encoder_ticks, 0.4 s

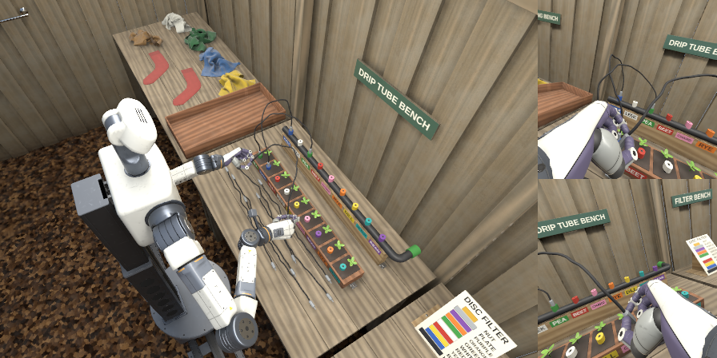R joints 14 64 -52 133 -28 -55 144, 495 -198 1017, 63 57 -53, 75 -61 24, 1, tips 18 35 106, 18 56 108, 6 45 62, -10 43 56, -22 42 51. L joints -13 9 -19 133 -23 -48 83, 487 113 1020, 66 -54 -53, -72 -65 -24, 0, tips 20 -35 107, 18 -56 109, 6 -46 62, -10 -43 56, -22 -42 51. Torso joints 786. Base. Camera 94 -792 2204, 28 53 -80, 88 -47 -1
2209,2772,1455,3559,1734,1422,3686,1,18,35,106,18,56,108,6,45,62,-10,43,56,-22,42,51,1895,2149,1827,3566,1788,1503,2988,0,20,-35,107,18,-56,109,6,-46,62,-10,-43,56,-22,-42,51,786,0,0,2048

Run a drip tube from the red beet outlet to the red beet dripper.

2212,2766,1452,3562,1735,1415,3678,0,19,46,100,22,44,99,6,45,62,-11,44,55,-22,42,51,1892,2153,1831,3568,1793,1506,2990,0,20,-50,98,22,-40,98,6,-46,62,-11,-43,56,-22,-42,50,786,-1,34,2048
